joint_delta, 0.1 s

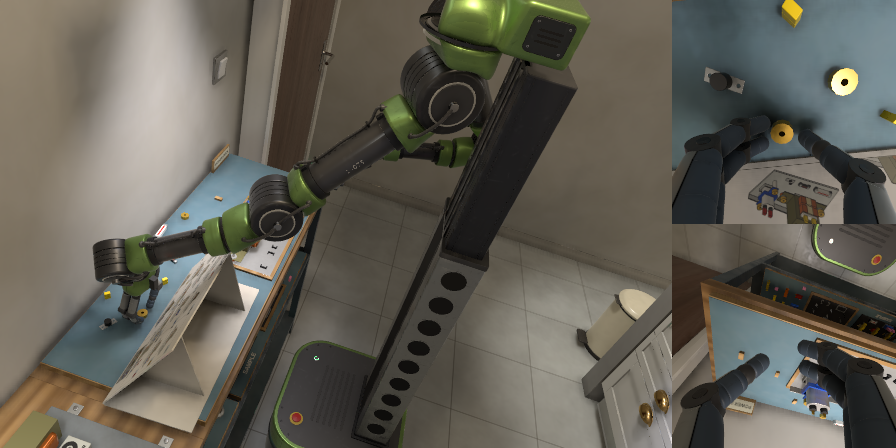R joints -14 -43 127 -50 -66 -79, 289 -261 143, 34 0 -94, -38 91 -14, 29, tips 0 -24 145, 12 22 146, -12 22 147. L joints 23 35 33 33 -93 51, 576 367 44, 0 0 -100, -18 -98 0, 29, tips 0 23 146, 12 -22 147, -12 -22 147. Torso joints 832. Base. Camera 135 1051 1021, 6 -78 -62, -95 -23 21

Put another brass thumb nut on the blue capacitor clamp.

R500500500500500500501t500500500i500501501m500501501 L500515461500521486501t500500500i500500500m500501500
